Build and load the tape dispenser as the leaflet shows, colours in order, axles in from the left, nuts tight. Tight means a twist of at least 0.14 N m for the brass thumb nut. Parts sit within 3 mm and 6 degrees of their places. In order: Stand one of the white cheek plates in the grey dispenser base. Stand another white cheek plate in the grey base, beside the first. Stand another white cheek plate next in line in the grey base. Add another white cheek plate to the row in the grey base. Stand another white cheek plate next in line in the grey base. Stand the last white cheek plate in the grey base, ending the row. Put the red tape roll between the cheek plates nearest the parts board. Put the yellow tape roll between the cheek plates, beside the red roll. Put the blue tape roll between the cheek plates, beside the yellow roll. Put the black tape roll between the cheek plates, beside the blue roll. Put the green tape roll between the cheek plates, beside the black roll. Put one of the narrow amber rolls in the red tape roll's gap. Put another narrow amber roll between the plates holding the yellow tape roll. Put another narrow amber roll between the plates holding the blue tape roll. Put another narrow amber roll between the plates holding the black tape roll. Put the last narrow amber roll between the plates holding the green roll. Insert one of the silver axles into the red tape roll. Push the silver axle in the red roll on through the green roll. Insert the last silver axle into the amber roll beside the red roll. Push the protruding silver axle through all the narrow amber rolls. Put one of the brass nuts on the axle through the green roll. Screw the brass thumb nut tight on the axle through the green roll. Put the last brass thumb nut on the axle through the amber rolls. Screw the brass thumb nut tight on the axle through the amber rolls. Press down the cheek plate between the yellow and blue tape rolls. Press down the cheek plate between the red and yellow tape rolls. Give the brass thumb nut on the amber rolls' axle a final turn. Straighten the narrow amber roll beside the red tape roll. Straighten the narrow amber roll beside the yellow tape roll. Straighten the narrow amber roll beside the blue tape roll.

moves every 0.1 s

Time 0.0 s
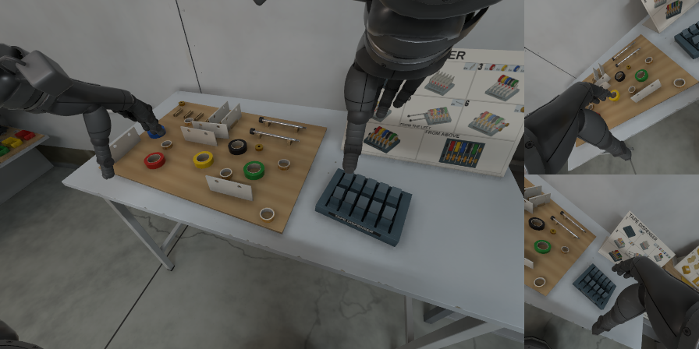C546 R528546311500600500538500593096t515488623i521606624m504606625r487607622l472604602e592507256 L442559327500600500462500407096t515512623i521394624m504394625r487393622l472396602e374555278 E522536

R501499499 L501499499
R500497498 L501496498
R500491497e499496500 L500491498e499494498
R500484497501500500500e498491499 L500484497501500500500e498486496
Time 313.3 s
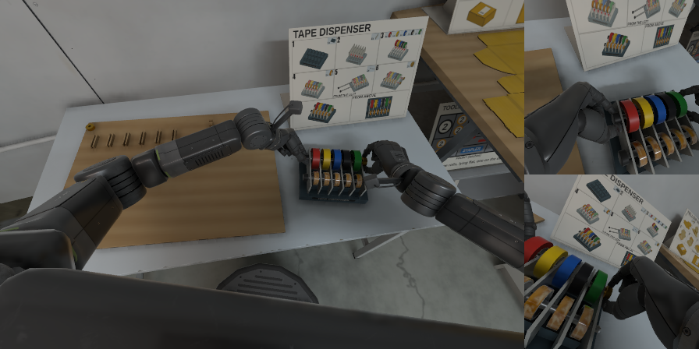C560 R575639340489592537508464593012t515528625i515565626m507543574r490540566l479539559e627587240 L531639345564569468492464407009t515470625i515436626m506457574r490459566l479460559e427601303 E507558

R499499500495500500500t500505499i500493498l500500499 L499499499506500499500t501494498i501507498m500500499r500500499
R499499501490500500500t501511497i502488496m500500497r500500497l501500497 L499499498512500499500t501489496i502512496m500500497r500500497l500500498
R500499504481500501500t501514496i502485496 L499499497521500498500t501485495i502515495
R500499505473500502500m500500497r500500497l501501497 L498499495529500498500t501486496m500500497r500500497l500500497
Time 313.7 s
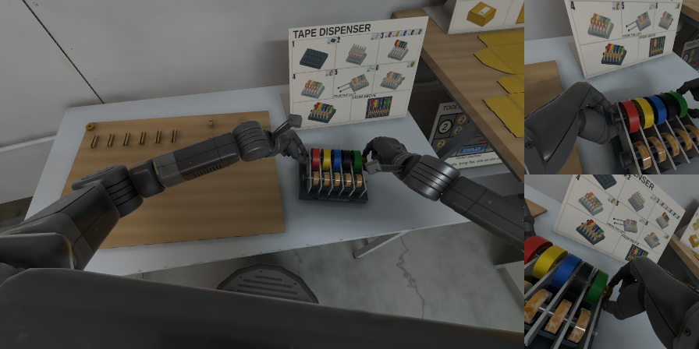C560 R575639341488598518508483598010t515528624i516563625m507543571r490540563l479539557e628585245 L531640345566573484492485401007t516469624i515437625m506456571r490459563l479460557e425604299 E507558

R500498506468500502500t501514496m500500497r500500497l501500498 L498499494535500497500m500500497r500500497
R499499505467500502500m500500497l500500498 L499499494535500497500m500500497l501499498e495530462
R499499504474499502500m500500497r500500497l500500498 L499500495528500497500t500487496m500500497r500500497l501499498e499524467
R498499502483499502500m500500497r500500497l500500498 L499500497519500498500
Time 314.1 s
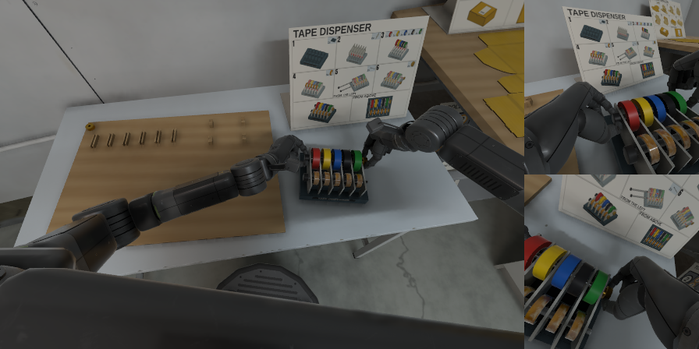C560 R575639341485596478508523597010t515528624i515563625m507544568r490540560l479540554e624581261 L531639344569571515491529405006t517468624i515437626m506456568r490459560l479459554e422614286 E507558

R498499500492500501500 L499500498510500499500t498488496m500500497r500499497l500500498
R499499500497500500500m500500497r500501498l500501498
R499499499 Li503515495m500500497r500499498l500500498
hold
Rt501512497i502489497m500501499r500501499 Lt498491498i502512496
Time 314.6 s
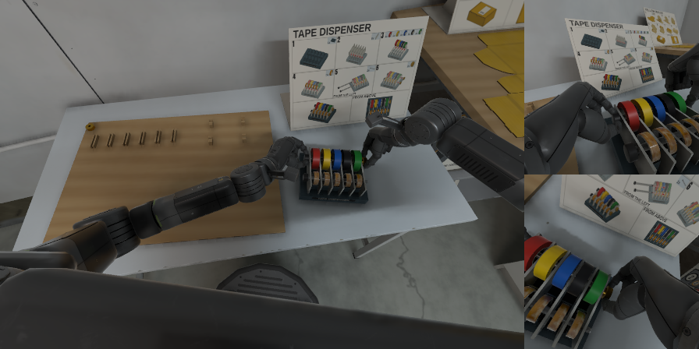C560 R575639341484595474507527596010t515529624i515563625m507544564r490540558l479541552e623580264 L531639344569570519492534406005t517467623i516437626m506456564r491458557l479459552e422616282 E507558

R499498500t500504499i500496499m500501500r499500500 Lt499497499i500505499m500500501
R499497500t500499500i500501500m500500501r500499500 L499500500499499500500t500501500i499499500r500500501l500500501
R499497499503500500500t500499500i500501500r500499501 L499500500496499502500t500501500i500499500
R499498498508500499500t500498500i500501500 L499500502491499504500t500502500i500498500
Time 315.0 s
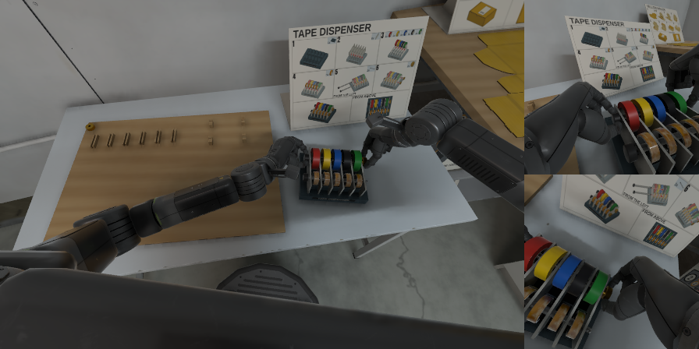C560 R575639341484596477508525597013t515527624i515566626m507544565r490540558l479541552e623580263 L531639344568572517492531405008t517469624i515435626m506456565r491459558l479459553e423616283 E507558

R500499496515501499500t500498500i500501500 L500499504482498508500t500502500i500498500
R500499495522501498500t500496500i500503500 L502498505473498512500t500505500i500495500m500500501l500500501
R500499494527500498500 L503497505468499516500t499507500m500500502r500501504l500500503
R498500494529500498500t500498500i500503500m500500502r500500502l500499502 L502498505466501517500t498507501
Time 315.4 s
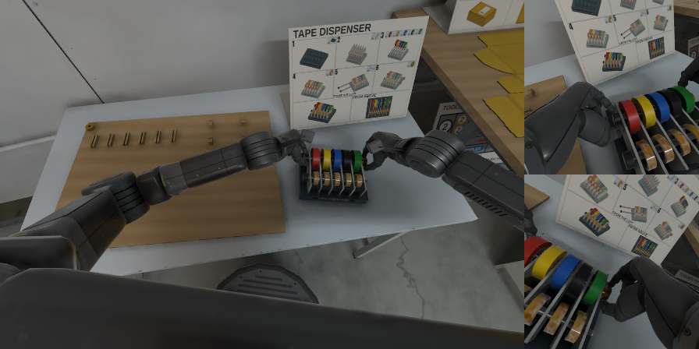C560 R575639341487599508508493599018t515524624i515568626m507544565r490540558l479541552e627582252 L531639345553584489492492401016t517475624i515430626m506456567r491459560l478459555e427607297 E507558

R498501494529500498500m500499505r500500503l501498503 L502498504466503517500t499503501m500500506l500500503
R498501494527500498500m499500506r500500504l500499505 L502498504468504515500t499501500m500500506r499500502e535469532
R498500495521500498500m499500506r500500502l500500503 L502498503475504511500m500500506r499500502l500500502
R498500497514500499500m500501503r500500502l500500502 L501498502484503507500m500500502
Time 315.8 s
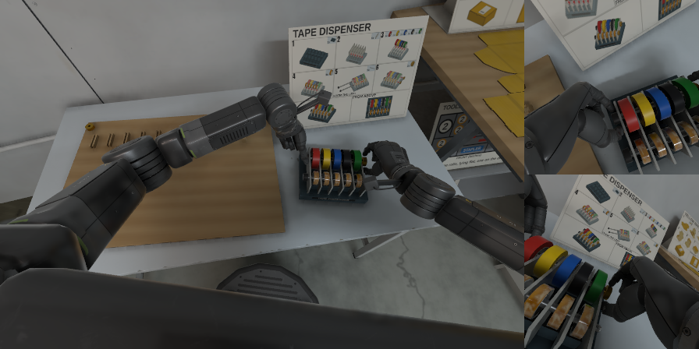C560 R574639340490591541508460591018t515523624i515570626m506543572r490540562l478539556e627588239 L532639345536581453493452413019t516477624i515429626m506457573r490460563l478459557e440595310 E507558

Rm500500502r500500502l500500502 L500499500492502503500m500500502r500500502
R500500499502500500500m500500502 Lr500500502l500501501
Rr500500502l500500502
Rr500500502 Lr500500501
Rt500501500 Lr500500501l501500501
